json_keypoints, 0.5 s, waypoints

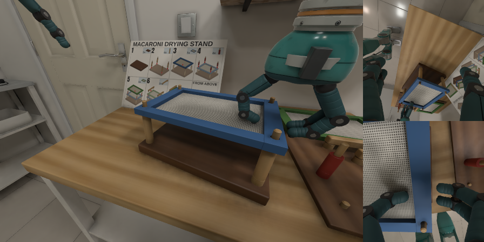R 423 -129 113, 12 1 -99, -37 -93 -6, 43, tips 0 -32 129, 12 28 131, -12 28 131. L 455 323 254, 2 -24 -97, 100 10 0, 126, tips 0 75 145, 12 -74 147, -12 -74 147. Base. Head 7 29. Camera 198 11 242, 87 10 -48, 12 -99 0
{"right": {"points": [408.9, -130.1, 232.6, 434.6, -99.4, 115.2, 411.3, -157.7, 111.7], "thumb": [0.0, -32.1, 129.5], "index": [11.5, 27.9, 131.2], "middle": [-11.5, 27.9, 130.9]}, "left": {"points": [452.9, 351.5, 370.8, 528.0, 330.6, 253.9, 382.7, 316.0, 254.4], "thumb": [0.0, 75.1, 145.4], "index": [11.5, -74.0, 146.6], "middle": [-11.5, -74.0, 146.6]}, "base": [0.0, 0.0, 0.000], "head": [0.117, 0.506]}

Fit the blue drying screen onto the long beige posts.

{"right": {"points": [409.0, -129.5, 244.9, 434.2, -100.2, 127.4, 411.9, -156.2, 124.1], "thumb": [0.0, -29.1, 129.9], "index": [11.5, 27.9, 130.3], "middle": [-11.5, 28.0, 130.8]}, "left": {"points": [452.7, 351.6, 370.9, 528.2, 330.7, 254.3, 382.8, 316.1, 254.4]}, "base": [0.1, 0.2, 0.000], "head": [0.114, 0.504]}
